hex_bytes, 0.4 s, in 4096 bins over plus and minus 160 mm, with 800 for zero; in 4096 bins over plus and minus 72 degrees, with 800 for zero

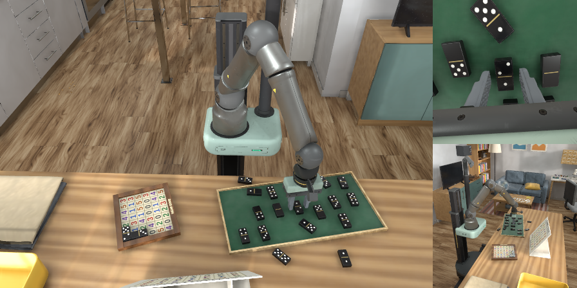R 245 883 689, 0 100 0, -99 0 -14, 41. Base. Camera 912, -2 66 75, 100 3 0

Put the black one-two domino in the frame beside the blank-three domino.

8007FA812800800800DA7800800800
